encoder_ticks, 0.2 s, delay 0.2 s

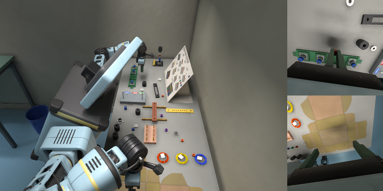R joints 33 116 23 125 126 -94 41, 340 -364 277, 0 0 -100, 0 -100 0, 110. L joints 139 104 -102 91 86 -95 -18, 319 678 83, 0 0 -100, -9 -100 0, 9. Torso joints 357. Base. Camera 388 -695 983, -3 76 -65, 100 4 0
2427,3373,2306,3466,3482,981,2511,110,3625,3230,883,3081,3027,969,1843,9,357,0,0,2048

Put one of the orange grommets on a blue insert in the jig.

2426,3373,2306,3467,3481,982,2511,110,3642,3233,889,2879,2995,965,1637,0,358,0,0,2048
